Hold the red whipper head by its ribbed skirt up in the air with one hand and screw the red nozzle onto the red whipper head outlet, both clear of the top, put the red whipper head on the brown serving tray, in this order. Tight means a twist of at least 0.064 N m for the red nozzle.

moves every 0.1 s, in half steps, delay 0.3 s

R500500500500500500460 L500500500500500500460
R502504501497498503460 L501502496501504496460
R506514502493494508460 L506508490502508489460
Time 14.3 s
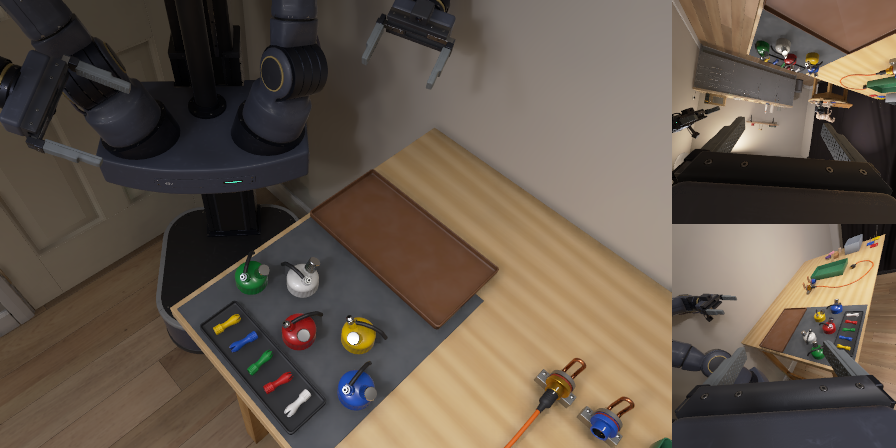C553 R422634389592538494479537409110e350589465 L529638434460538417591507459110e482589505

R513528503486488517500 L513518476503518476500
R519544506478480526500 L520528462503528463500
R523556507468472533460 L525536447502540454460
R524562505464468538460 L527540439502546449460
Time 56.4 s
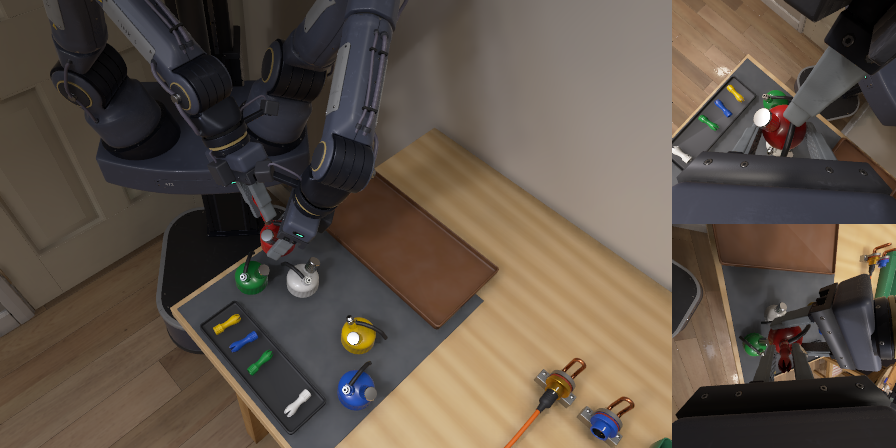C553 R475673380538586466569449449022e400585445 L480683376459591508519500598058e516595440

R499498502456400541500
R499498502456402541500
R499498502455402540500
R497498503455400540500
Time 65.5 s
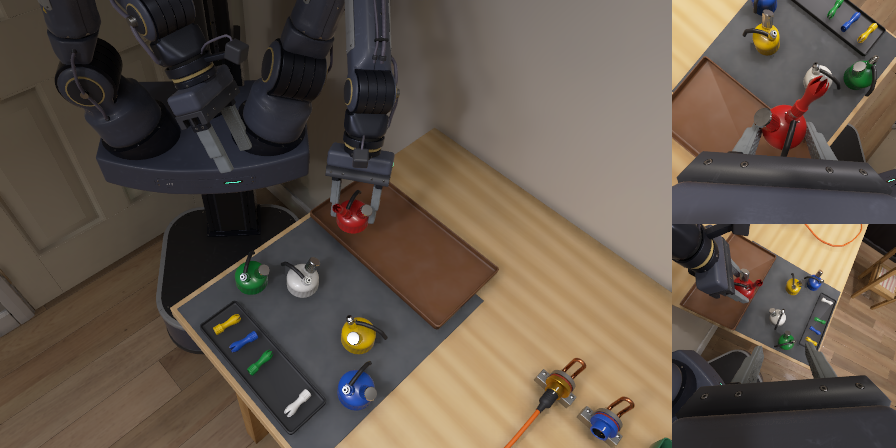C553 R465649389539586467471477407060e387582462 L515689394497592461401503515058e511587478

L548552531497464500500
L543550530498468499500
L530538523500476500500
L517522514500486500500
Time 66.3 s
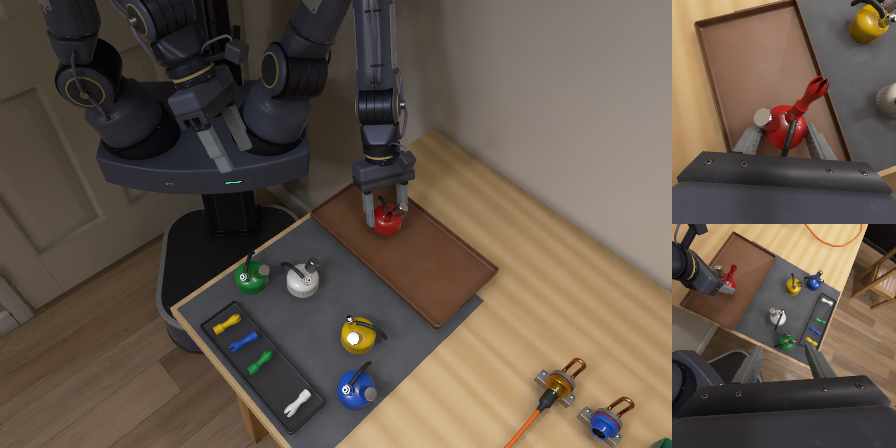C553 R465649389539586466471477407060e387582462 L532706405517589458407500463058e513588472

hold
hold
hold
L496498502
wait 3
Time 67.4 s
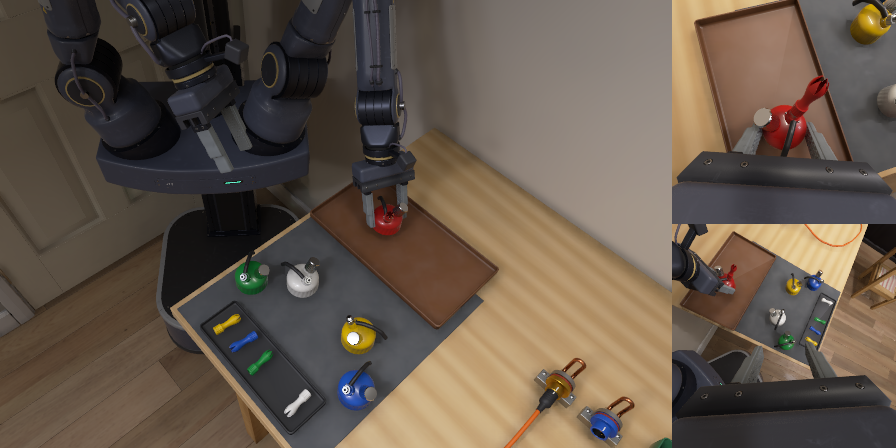C553 R465649389539586466471477407060e387582462 L532706405517589458407500463058e513588471

L496516502499500502500e516498466
L497508500e518496476
L497510503e514508493
Le506504500
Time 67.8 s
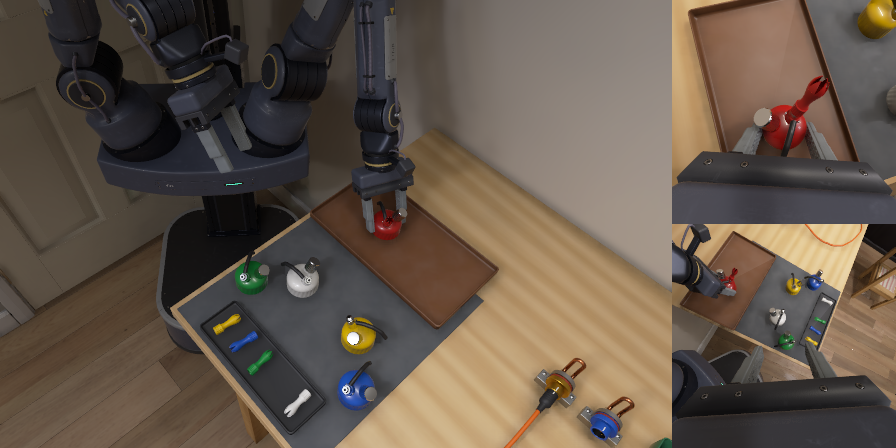C553 R465649389539586466471477407060e387584463 L532710405516590459407499462058e514590468

hold
hold
L497500500500500500521
hold
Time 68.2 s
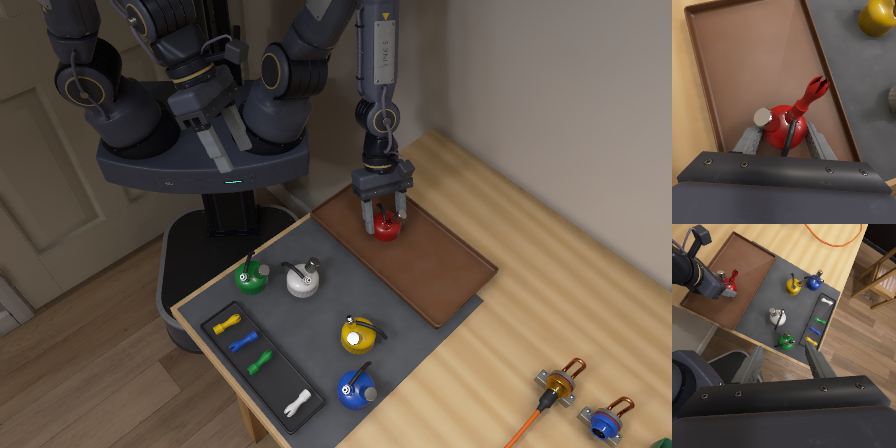C553 R465649389539586466471477407060e387582463 L533711405516589458407499462058e517589465

hold
hold
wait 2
L499496504
L496490507
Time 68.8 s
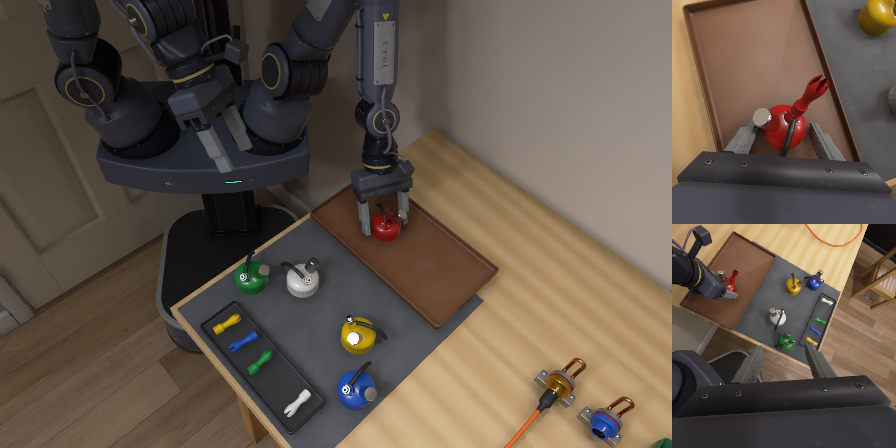C553 R465649389539586467471477407060e387582463 L532711405516589458407499462079e517589465

L495482509
L495478512
Re500502500 L495472512e479492540
L495466512
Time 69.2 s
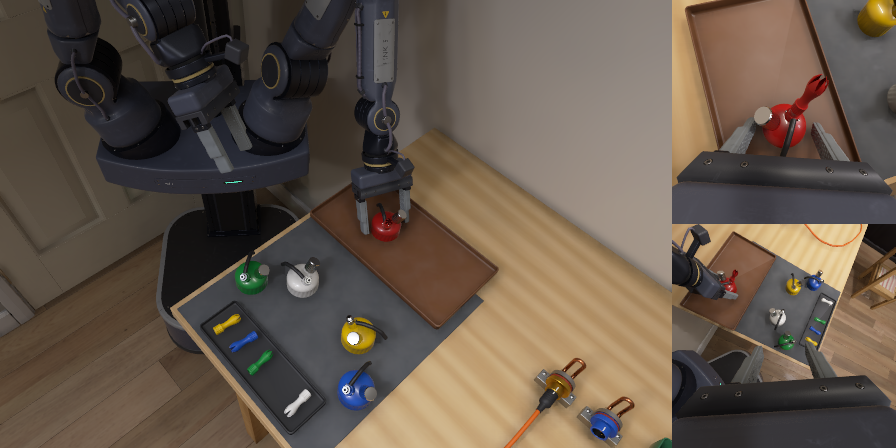C553 R465649389539586467471477407060e387582463 L532710406516589458407499462079e516589466

L491458513500500500500
L486446517
L484452518
L491444513
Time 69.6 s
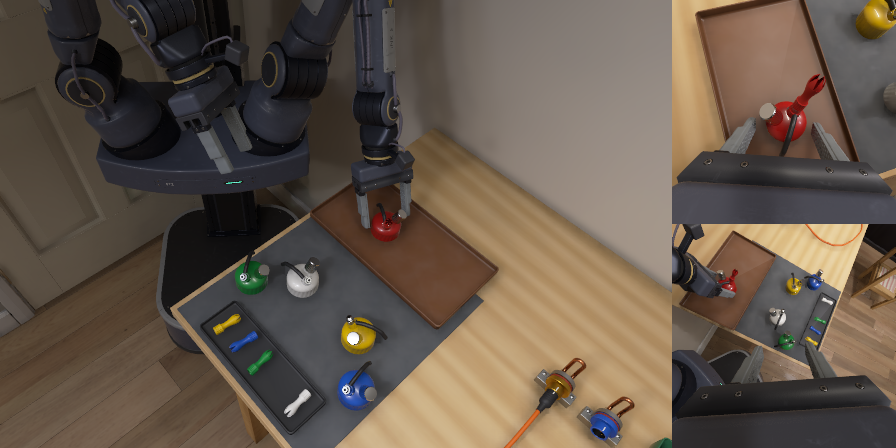C553 R465649389539586467471477407060e387582463 L532707407518589458408500462079e513588470

L496420507
L496410505
L496428505
L497458503
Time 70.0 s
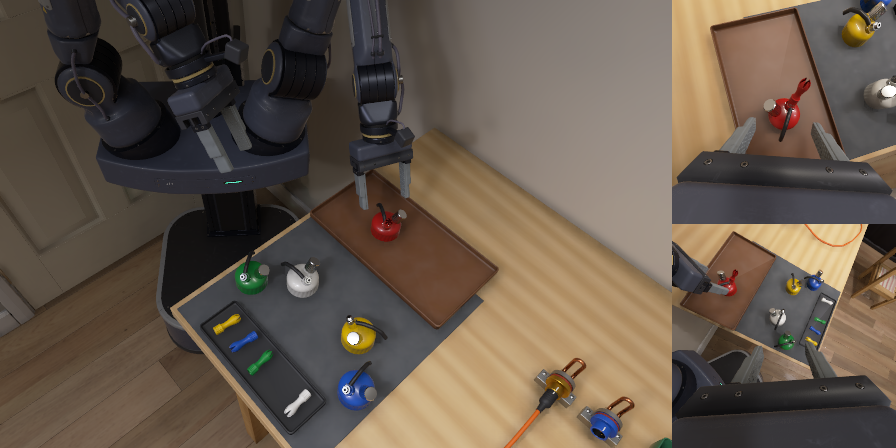C553 R465649389539586467471477407060e387582463 L531695410517589458408500462079e507587486

L497482500
L498496499
hold
hold
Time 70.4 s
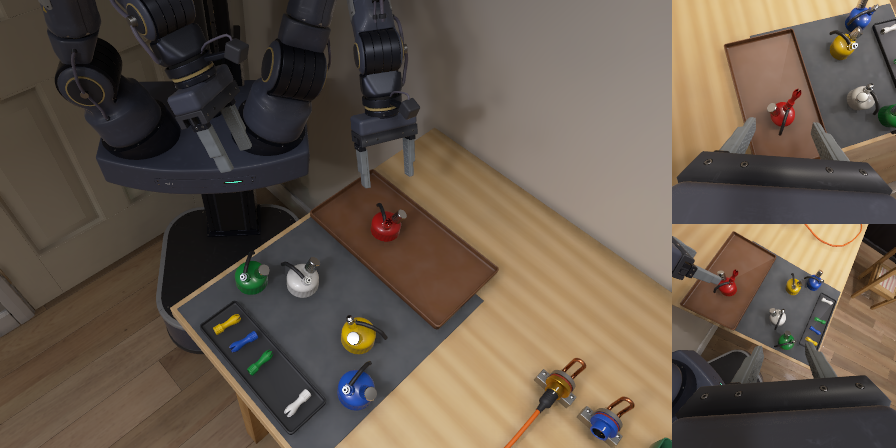C553 R465649390539586466471477407060e387582463 L530682411517589458407499462079e504591501

hold
hold
L500500500
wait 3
L499498502
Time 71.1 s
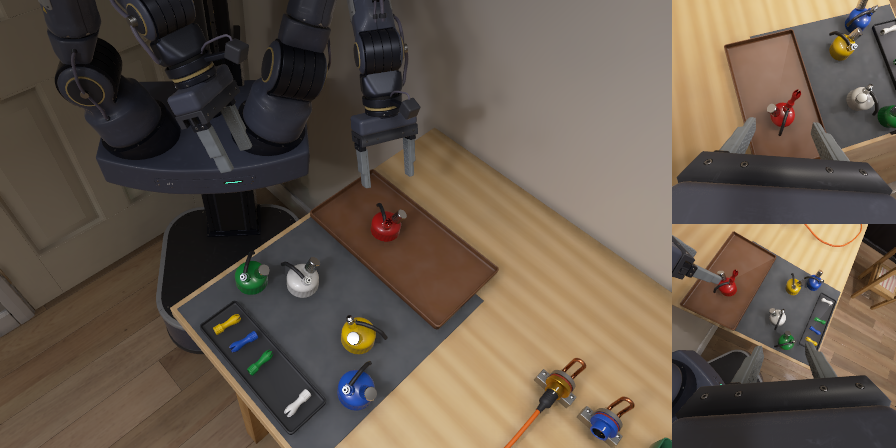C553 R465649389539586466471477407060e387582463 L530682411517589458407499462079e504591501

hold
hold
hold
hold
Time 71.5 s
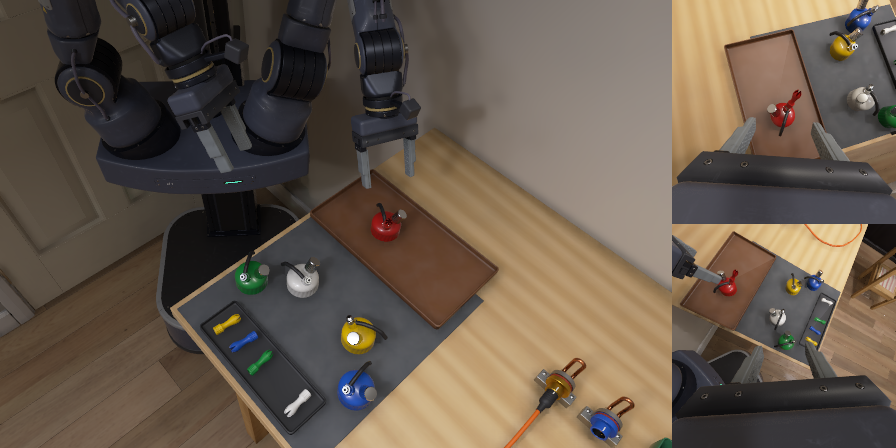C553 R465649389539586466471477407060e387582463 L530682411517589458407499462079e504591501

hold
hold
hold
hold
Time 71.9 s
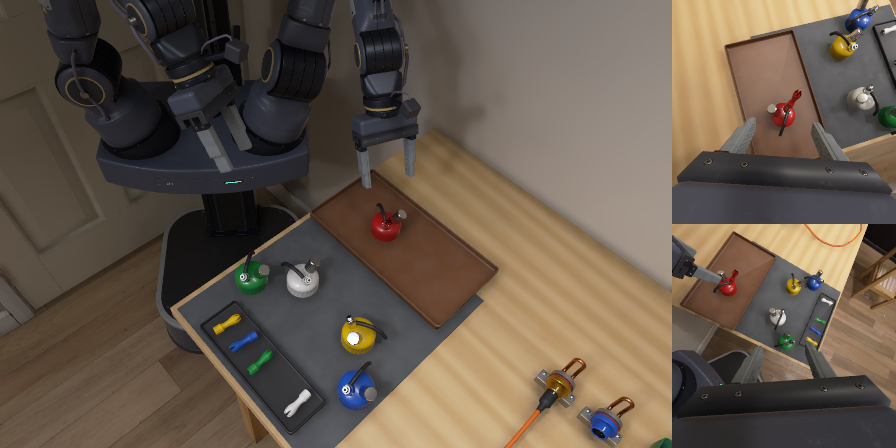C553 R465649389539586466471477407060e387582463 L530682411517589458407499462079e504591501

done
